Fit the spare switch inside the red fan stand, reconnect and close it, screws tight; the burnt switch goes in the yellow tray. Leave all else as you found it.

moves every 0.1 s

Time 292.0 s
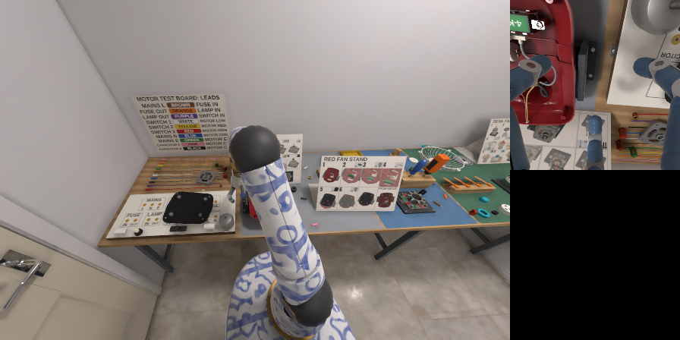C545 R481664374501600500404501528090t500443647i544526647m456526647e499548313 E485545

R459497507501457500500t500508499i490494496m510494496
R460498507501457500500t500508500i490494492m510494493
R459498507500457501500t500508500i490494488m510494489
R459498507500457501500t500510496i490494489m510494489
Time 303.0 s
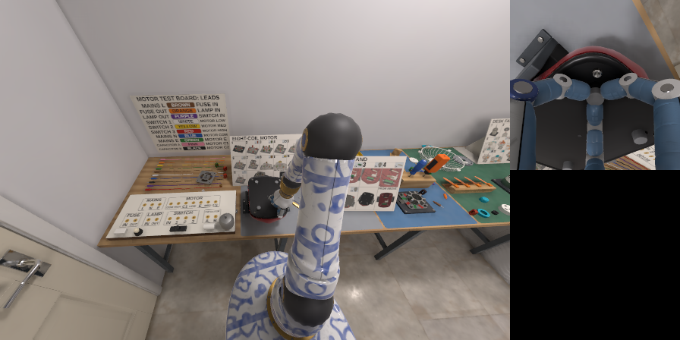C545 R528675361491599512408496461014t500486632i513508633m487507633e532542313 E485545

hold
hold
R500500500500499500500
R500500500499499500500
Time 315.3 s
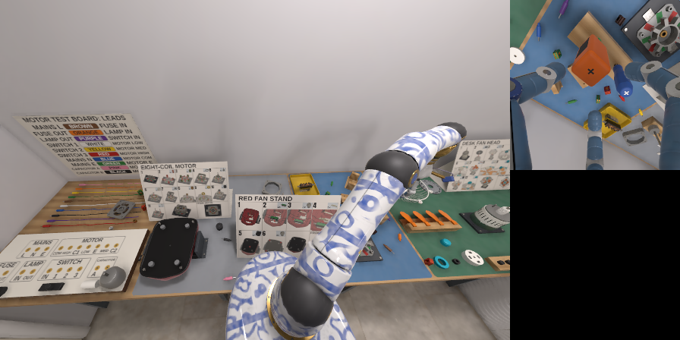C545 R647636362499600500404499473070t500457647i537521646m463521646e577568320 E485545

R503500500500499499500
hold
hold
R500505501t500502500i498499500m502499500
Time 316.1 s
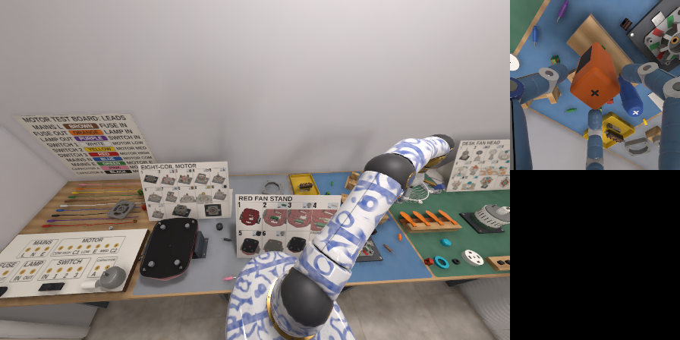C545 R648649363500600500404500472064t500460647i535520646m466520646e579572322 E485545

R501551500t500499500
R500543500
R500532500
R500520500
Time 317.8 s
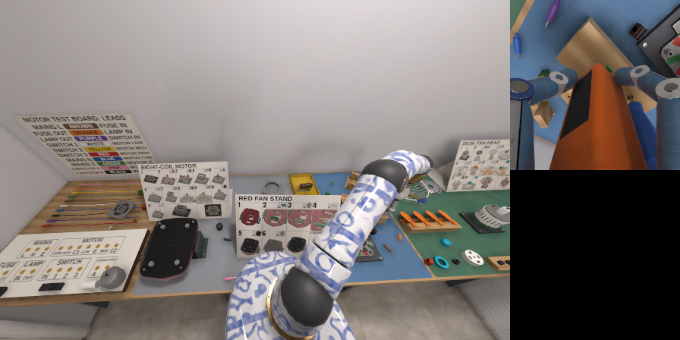C545 R648668363500600500404500472048t500471647i527516646m469518646e581578324 E485545

Rt500505500i497498500
Rt500505500i497498500
Rt500505500i501500500
Rt500510496i488493495m513492496
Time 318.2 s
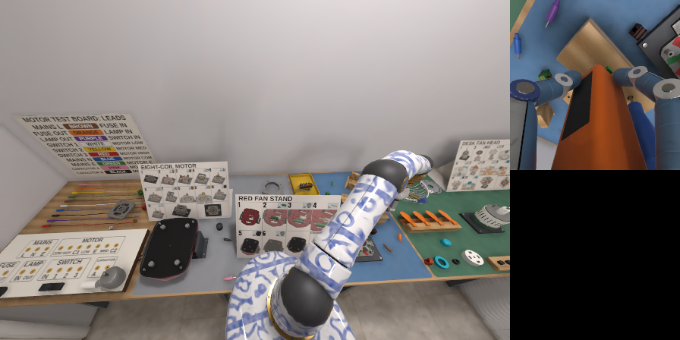C545 R648668363500600500404500472045t500476647i526515646m468518646e581578324 E485545

Rt500519490i475485487m527485488
Rt500526485i465480478m537479480
Rm535481481
Rm533484482
hold
Rt500523487
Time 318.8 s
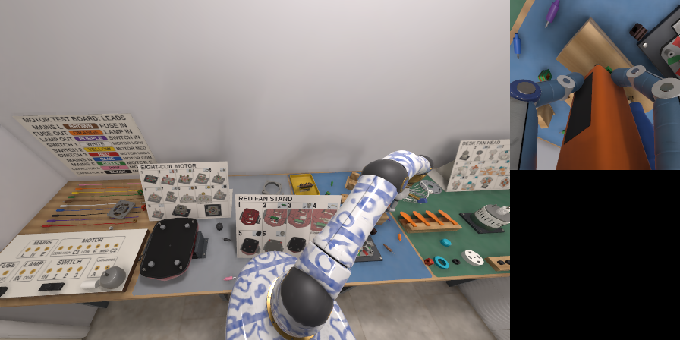C545 R648668363500600500404500472038t500479645i525513645m472514645e581578324 E485545

hold
hold
R500498500
Ri465483478m533486482
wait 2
R500495500
R500490500
R499480499m534486482e496493500
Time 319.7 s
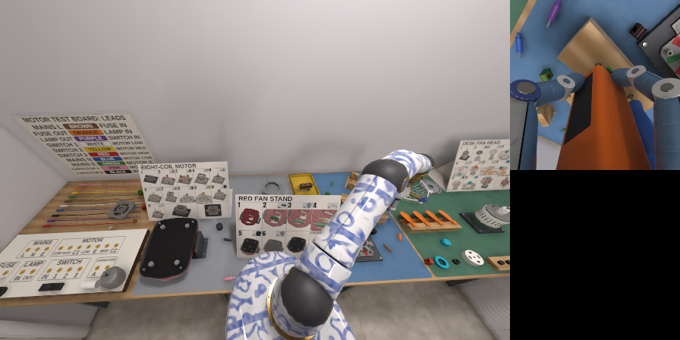C545 R648666363500600500404500472038t500479645i525513645m472515645e581578324 E485545

R499469499e494489498
R499457500e495486495
R498449499e495485493
R495445499e493483493
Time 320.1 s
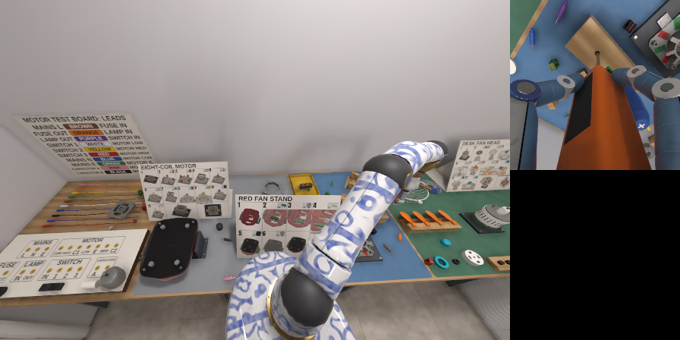C545 R648649363500600500404500472038t500479645i525513645m472515645e578572322 E485545

R490445499500501501500
R484446498500503501500
R480447497500503501500t500522488i464483477m534487482
R476449497500503500500
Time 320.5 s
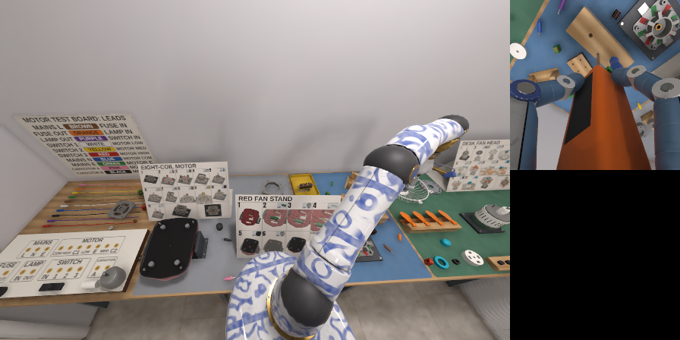C545 R642626362500600501403500475038t500479645i525513645m472515645e573562318 E485545

R472454497499503500500
R463462496499503501500
R455471496500503501500
R449476495500503501500
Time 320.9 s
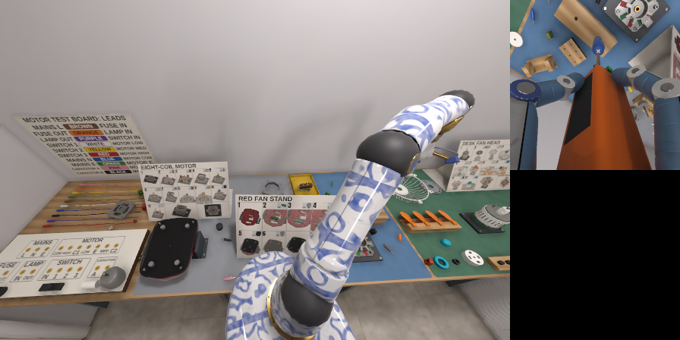C545 R627610361501600501402501480038t500479645i525513645m472515645e560550313 E485545

R447479494499503501500
R446480495499503501500
R446481495499503501500
R445482494499503501500t501521489i464484478m534487482
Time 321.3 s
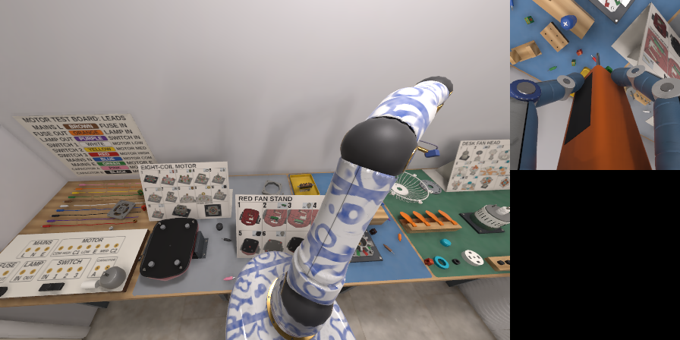C545 R605601359501600500401501484038t500479645i525513645m473515645e544538302 E485545

R446484494500503501500
R445489495500503501500
R444494495499503501500
R443497495499503501500
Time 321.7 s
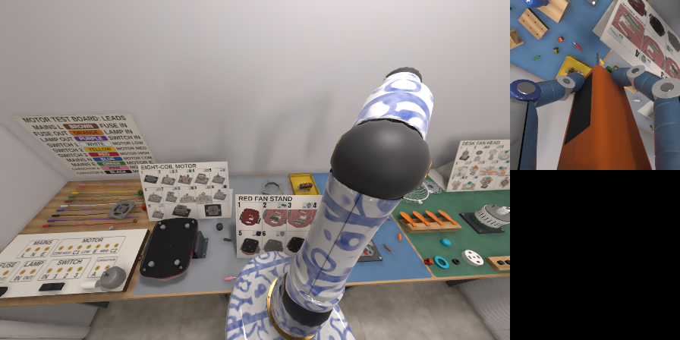C545 R581597356501600501401501489038t500479645i525513645m473516645e535532288 E485545

R443499494499503501500
R443500494499503501500
R442499495500503501500
R442499495500503502500t501520489i463485477
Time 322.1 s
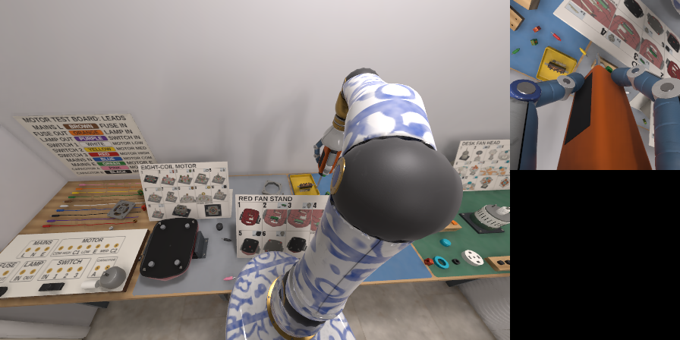C545 R556596354501600501400501494038t500479645i525513645m473516645e531530275 E485545

R443499494499503501500
R443500495499502501500
R443500495500502501500
R443499495500503501500
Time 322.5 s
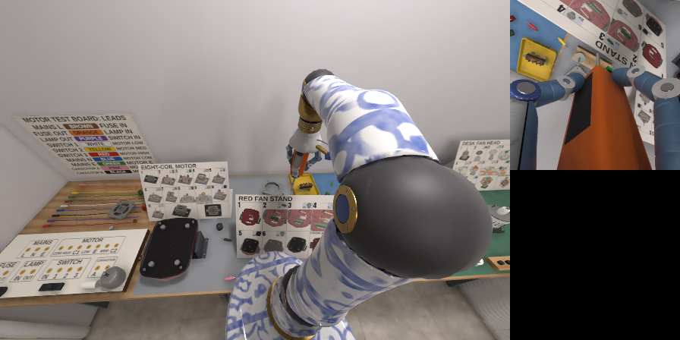C545 R532597352501600500400501498038t500479645i525513645m473516645e529530269 E485545

R443499494499503501500t501520490i463485478
R443500493499503501500
R444500490500503501500
R447499483500503501500
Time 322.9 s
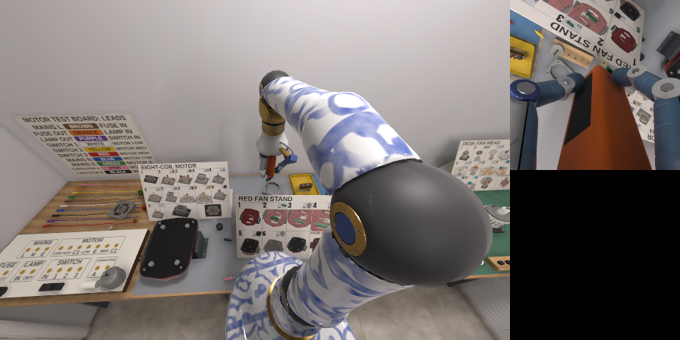C545 R508596348501600500400501503038t500479645i525513645m473516645e528530269 E485545

R449500477500503501500
R452505472500503501500t501519490i463486477
R455511470500503501500
R458518470499503501500
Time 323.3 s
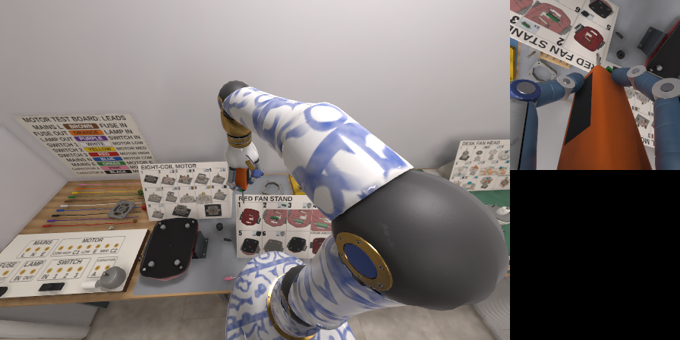C545 R488599337501600501400501507038t500479645i525513645m472516645e528530266 E485545

R458524471499503501500t501519490
R459526472500503501500t501519490
R460526472500503501500t501519490m534488482
R459526472500503502500t501519491
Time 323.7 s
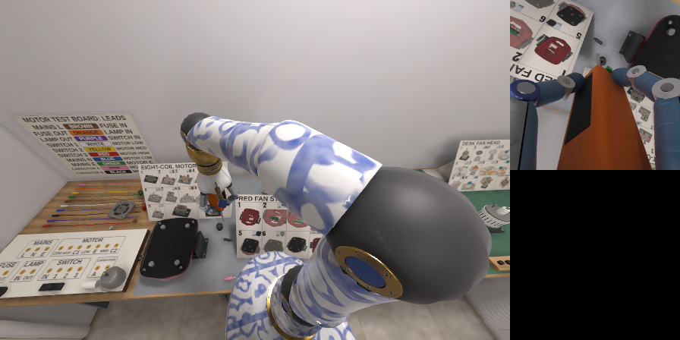C545 R472609326501600501401501511038t500479645i525513645m472516645e525530267 E485545

R459527472499502501500t501519491
R459527472499503501500t501519491
R459527472500503501500t501518491
R459527471500503501500t501518491
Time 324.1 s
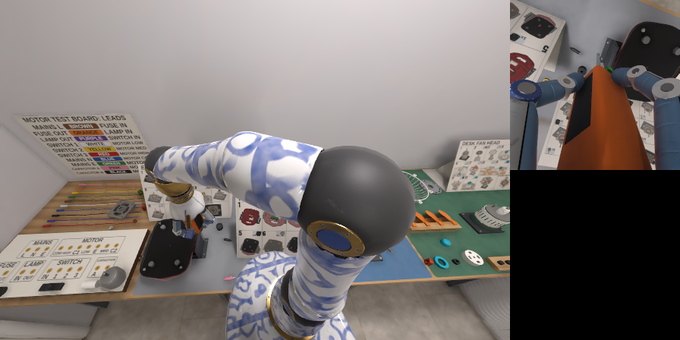C545 R452622313501600500401501516038t500479645i525513645m473516645e519530275 E485545

R459527471500503501500t501518491
R460526472500503502500t501518491i463487477e471508518
R463523474499502502500t501518491
R473517481t501518491
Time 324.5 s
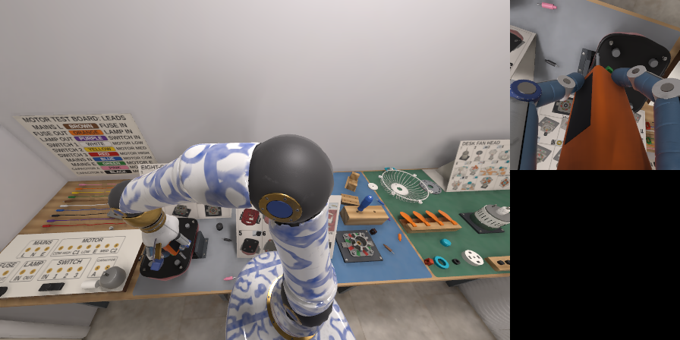C545 R436633301501600500402501521038t500479645i525513645m472516645e507534284 E485545

R482511488500501501500t502518491
R492505494500501501500t502518491
Rt502518491
Rt502518491
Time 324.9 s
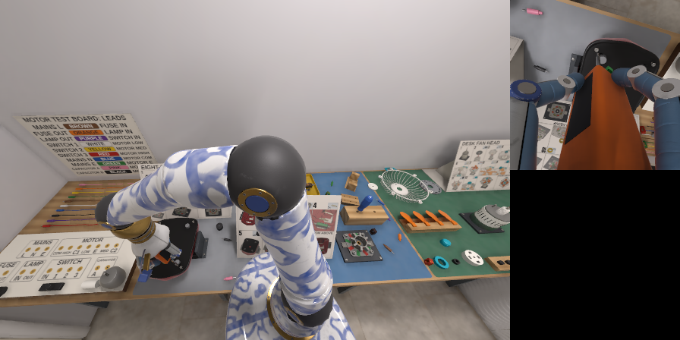C545 R431637297500600500402500522038t500479645i525513645m472516645e502535286 E485545

Rt502517491
Rt502517491
Rt502517491
Rt502517491i462487477
R500500500t502517492
Rt502517492
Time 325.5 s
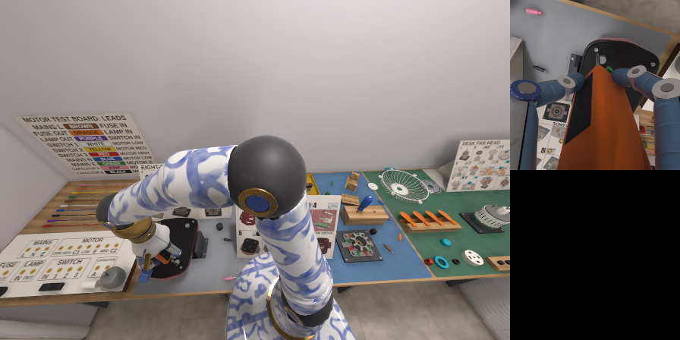C545 R431637297500600500402500522038t500479645i525514645m472516645e502535286 E485545

Rt502517492
Rt502517492
Rt502517492m534489483
R501500501t502517492
R501502501t502517492
R502505501t502516492
R503509501t502516492
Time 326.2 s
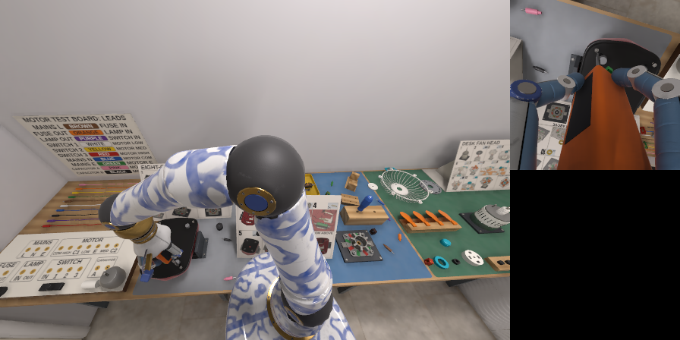C545 R431638298500600500402500522038t500479645i525514645m472516645e502536286 E485545

R503511501t502516492
R502510500t502516492
R500507500t502516492
R500506500t502516492i462488477
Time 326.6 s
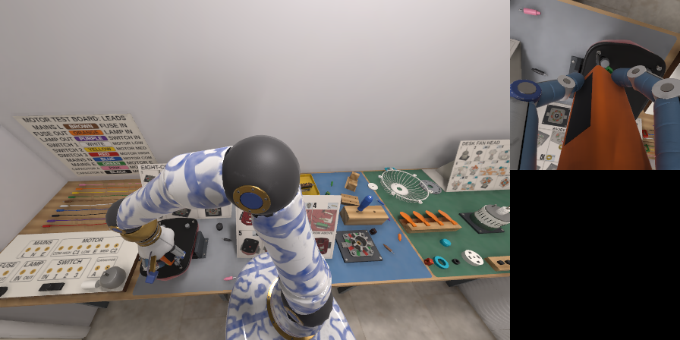C545 R432642298500600500402500522038t500479645i525513645m472516645e500536287 E485545

R500508500t502516493
R500510501t502516492
R500511501t500523487i467482480m532482482
R500512501
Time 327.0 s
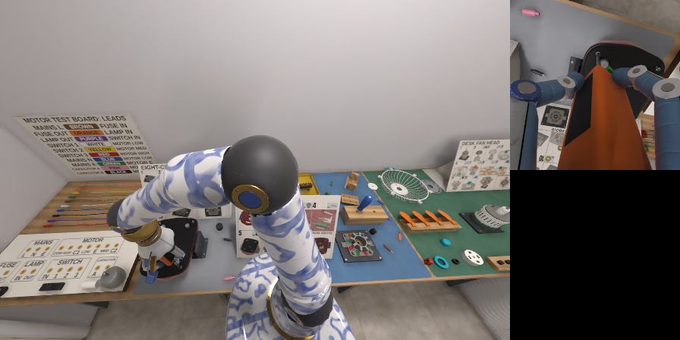C545 R431643298499600499402499521038t500479645i525513645m473516645e500536288 E485545

hold
R501512501
hold
R500512500
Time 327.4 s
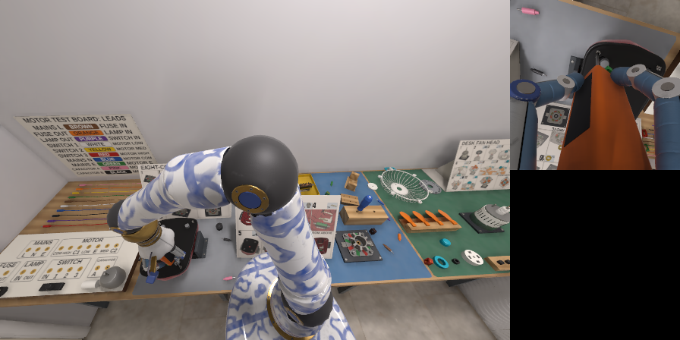C545 R431643298499600500402499521037t500479645i526512645m473514645e500537288 E485545

hold
hold
R501511500
R500511500
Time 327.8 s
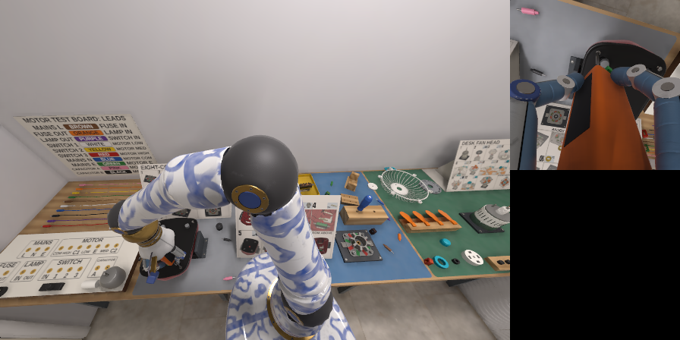C545 R431643298499600500402499522037t500479645i526512645m473514645e500537288 E485545

R500511501
R501511501
R501511500
R500511500
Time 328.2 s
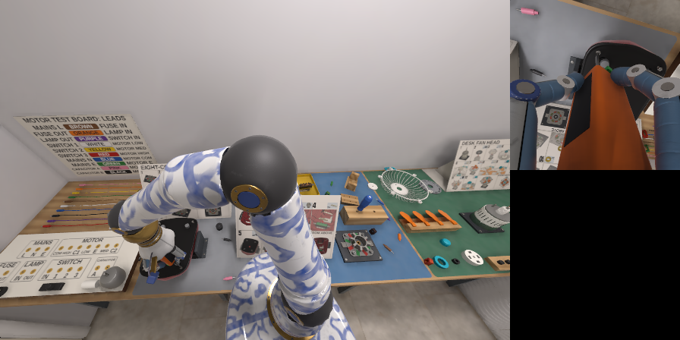C545 R431644298499600500402499522037t500479645i526512645m473514645e499537288 E485545

hold
R502511501
hold
R500511500
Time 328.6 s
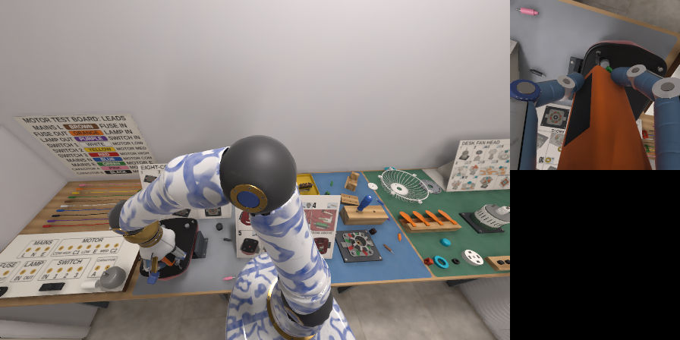C545 R431644298499600500402499522037t500479644i525512645m473513645e499537288 E485545

hold
hold
hold
hold
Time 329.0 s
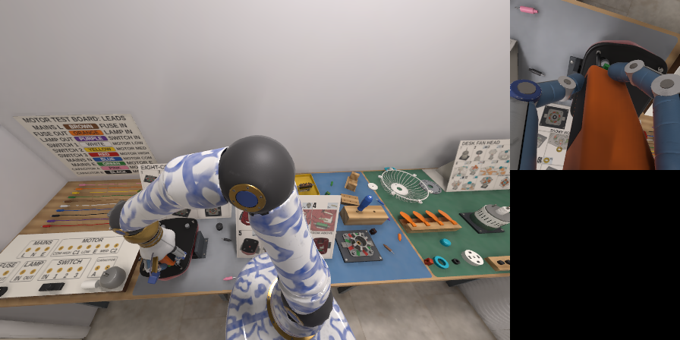C545 R431645298499600500402499521035t500480644i528507645m477515644e499537288 E485545

R500506499
R501502499
R501499499
R500496499
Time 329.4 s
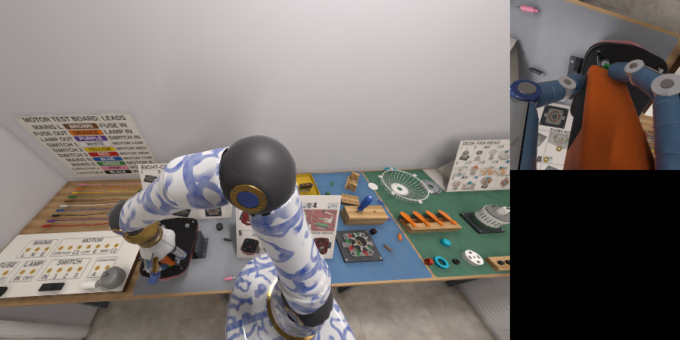C545 R432644298500600501402500520035t500480644i529507645m478516644e500537287 E485545

R500495499
hold
hold
R501495500499499500500
R501495500499495500500
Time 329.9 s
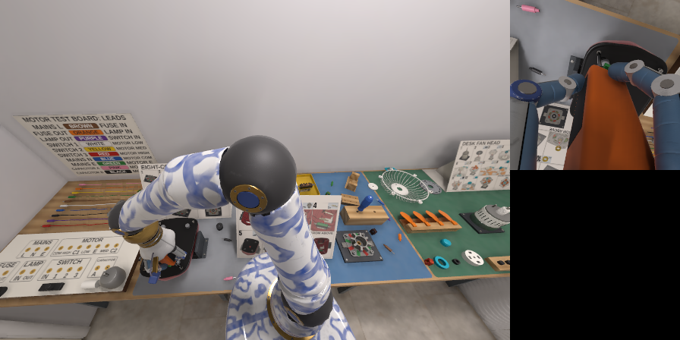C545 R432644298500600501402500519035t500480644i529507645m478516645e500537287 E485545

R501495500500490500500
R501495500500487500500
R501497500499489500500
R500499501499492500500
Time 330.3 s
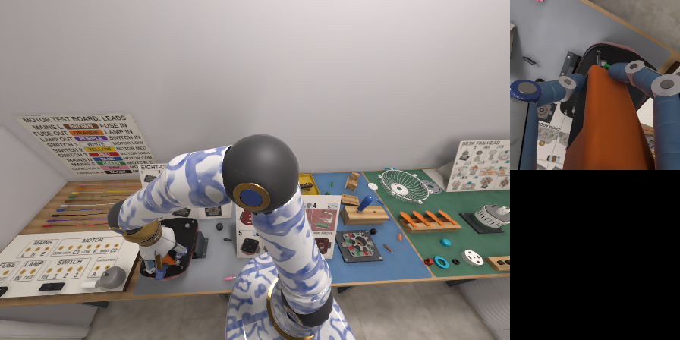C545 R432643298500600500400500502035t500480644i528508645m477515645e501536288 E485545

hold
hold
R501497500i464486480m528483483
R501494500
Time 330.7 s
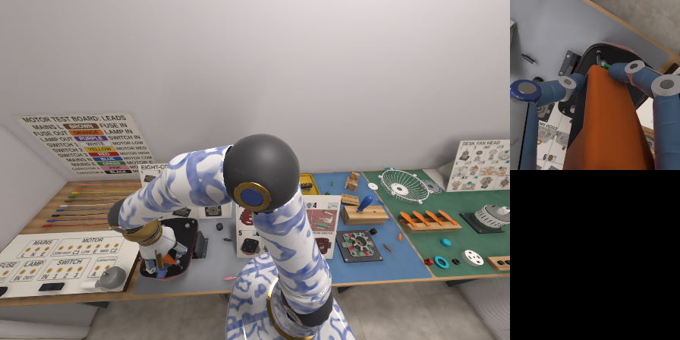C545 R432642298500600500400500500035t500480644i528508645m477516645e501536288 E485545

R499489500
R494485499500501500500
R483485499500504500500
R471488498500506500500
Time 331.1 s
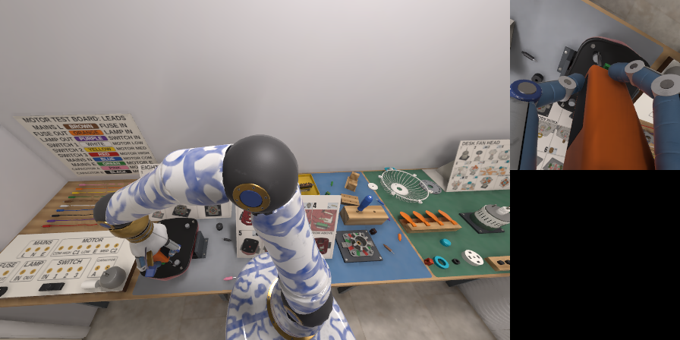C545 R427637298500600500400500503035t500480644i528508645m477516645e500537288 E485545

R459494498500508500500
R451498498500509500500
R450499497500509501500
R453499497500509501500
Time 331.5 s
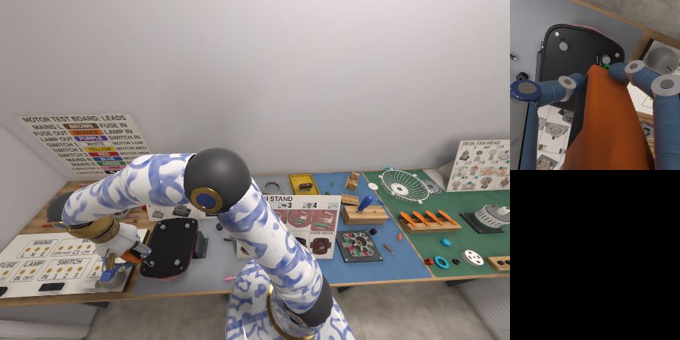C545 R407636297501600500401501516035t500480644i528508645m477516645e486545292 E485545

R466499498500507501500
R478500499500504501500
R490499499i464485480m528484483
hold
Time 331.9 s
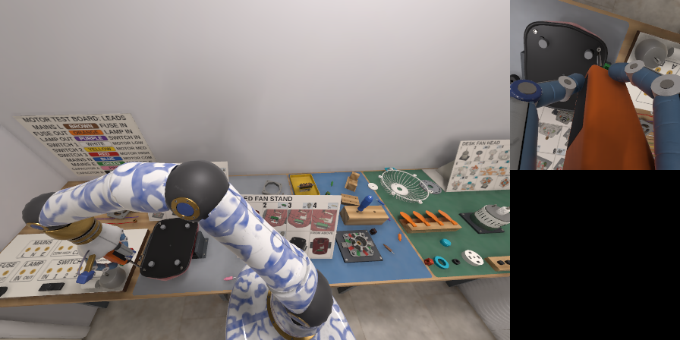C545 R398636296501600500402501521035t500480644i529507645m477516645e477551293 E485545

hold
R501498501501500501500
hold
R501499500
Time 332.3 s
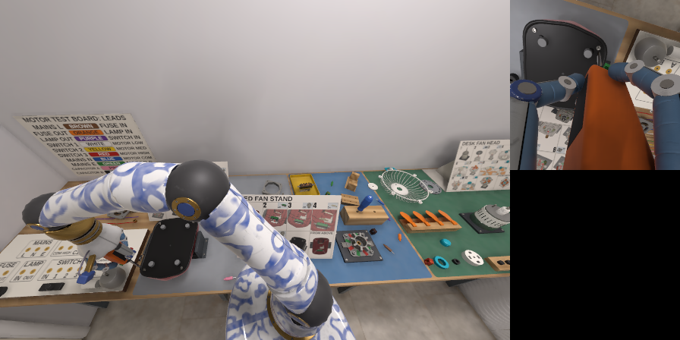C545 R398636296500600500402500521035t500480644i529507645m477516645e477551292 E485545

R501502500
R500504500
R500508501
R501511501
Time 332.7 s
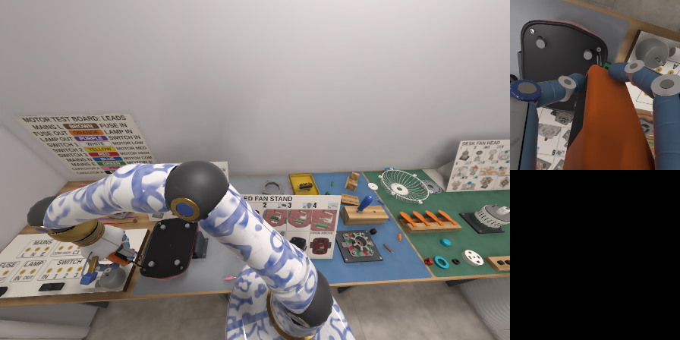C545 R398639297500600500402500521035t500480644i529507645m477516645e477551293 E485545

R501511501
R501509500
R500507500500500501500
R500506500
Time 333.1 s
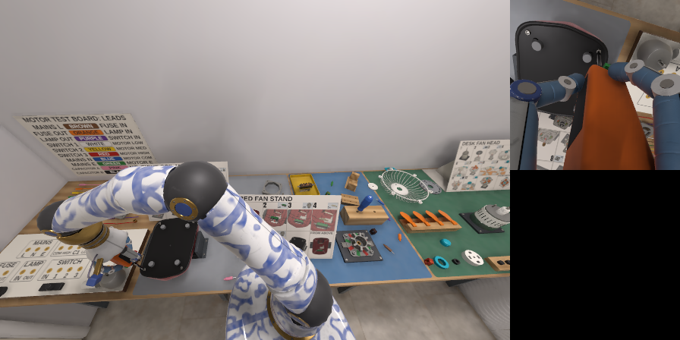C545 R398643297499600500402499521035t500480644i529507645m478516645e476552293 E485545

R501506501
R500508501
hold
R500509501i463488480m526482483
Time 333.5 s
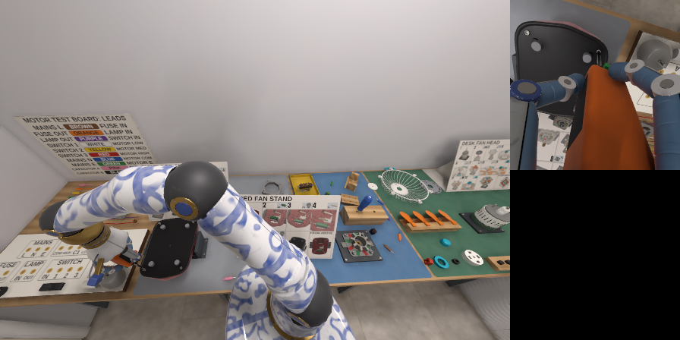C545 R398643297499600500402499521035t500480644i529507645m478516644e475552294 E485545

hold
R500509501
hold
R500509501
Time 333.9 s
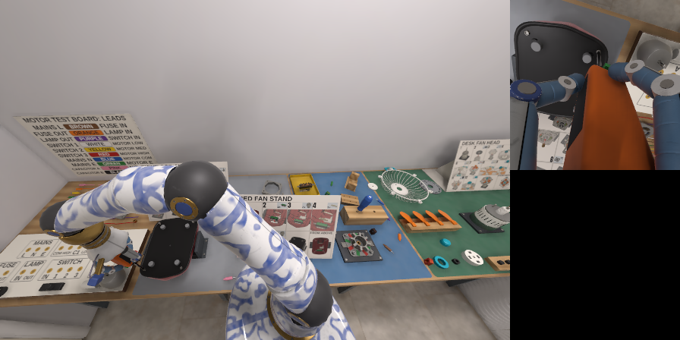C545 R398644297499600500402499521035t500480644i529507645m478515644e475552294 E485545

hold
R500509501
hold
R500509501
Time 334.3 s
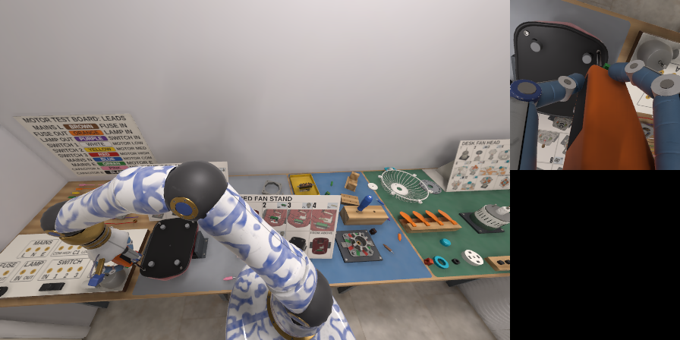C545 R398644297498600500402499521035t500480644i529507645m477515644e475552294 E485545

hold
hold
R499509501
hold
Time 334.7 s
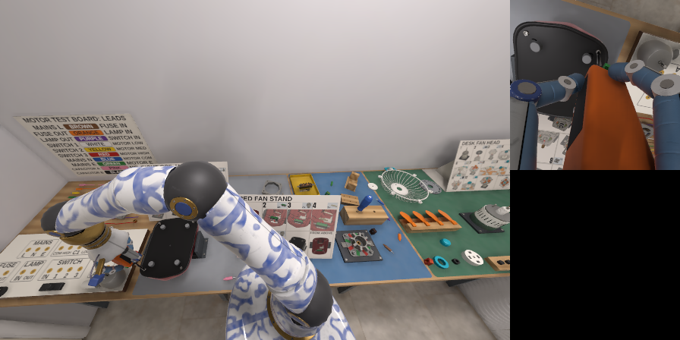C545 R398644297499600500402499521035t500480644i529507645m477515644e475553294 E485545

R500509501
hold
hold
R500509501
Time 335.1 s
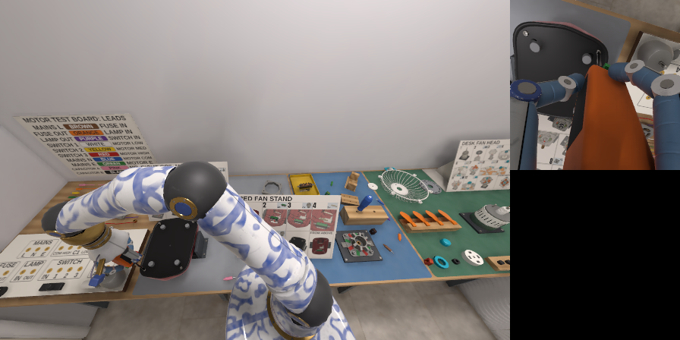C545 R398645297499600500402499521035t500480644i529507645m477515644e475553294 E485545

hold
hold
hold
R500507501
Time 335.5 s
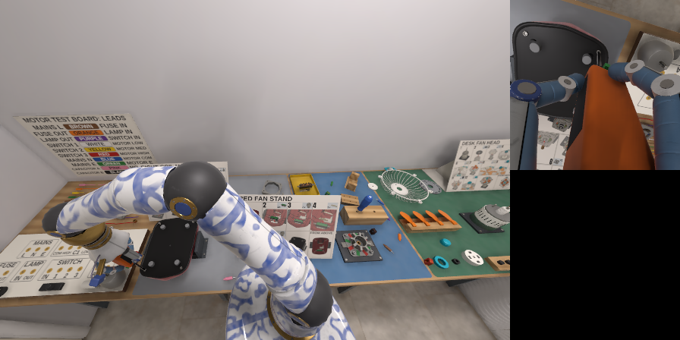C545 R398645297499600500402499521035t500480644i529507645m478515644e475553294 E485545

R500503501
R500499500i462490480m525479483
R500496500
R500494500
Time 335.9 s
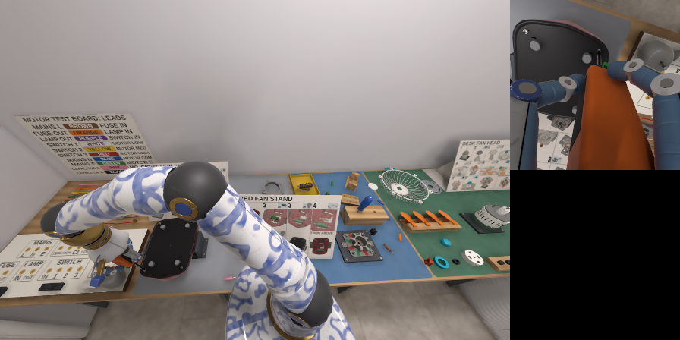C545 R399645297499600501402499520035t500481644i529506645m479517644e476552293 E485545

hold
hold
R501494500500499500500i461491480m524479483
R501494500500496500500
R501494500500491500500
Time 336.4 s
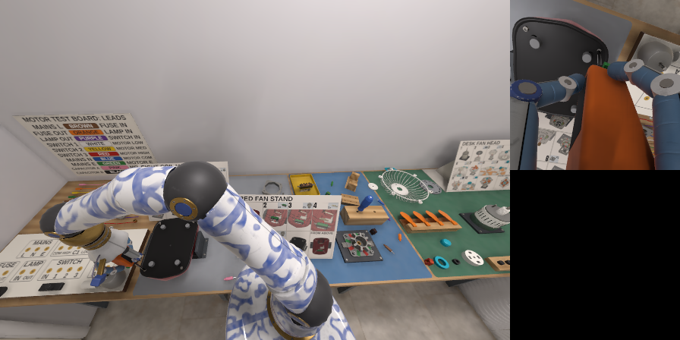C545 R399644297499600501401499516034t500481644i529506645m478515644e476552293 E485545

R501494501500487500500
R501495501500489500500
R501498500500492500500i464488480m528484483
hold
